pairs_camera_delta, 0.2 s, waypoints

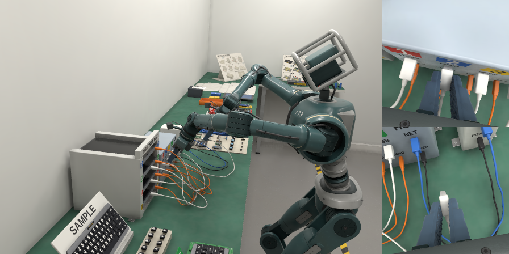R 74 50 1699, -52 77 36, 19 -31 93, 11. L -85 137 1554, -52 78 36, 20 -29 93, 15. Base. Camera 1544, 4 -95 -31

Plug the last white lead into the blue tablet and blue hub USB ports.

R: position x=-1 y=+1 z=+1 rotation rx=-0.1 ry=+0.0 rz=-0.2 grip=-11 | L: position x=-16 y=-1 z=+3 rotation rx=+0.8 ry=-0.6 rz=+1.4 grip=-15
